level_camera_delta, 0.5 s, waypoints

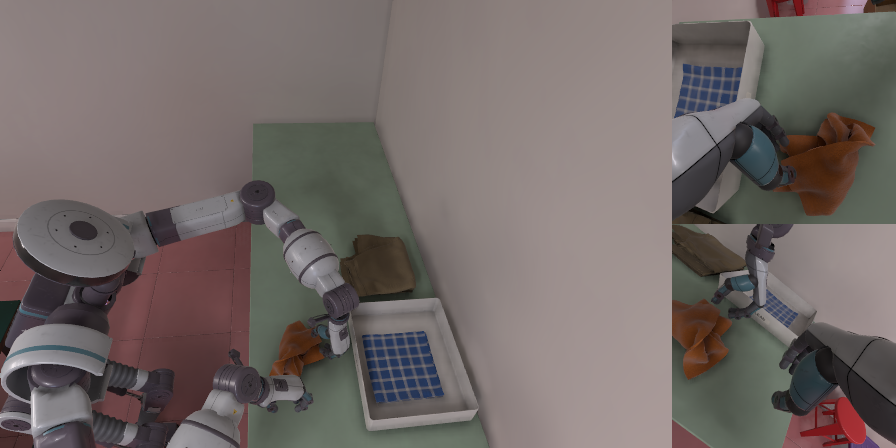R -65 1205 539, 0 100 0, 96 0 27, 42, tips 21 27 153, 30 90 155, 6 90 155. L 28 1282 787, -47 79 41, -58 -62 53, 38, tips 22 -29 153, 30 -87 154, 6 -87 154. Base. Camera 1371, 4 69 73, 100 -6 0

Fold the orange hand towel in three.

R500500500499499502501t500500500i500500500m500500500 L498509501503501504504t500502500i500498500m500498500 B500500500
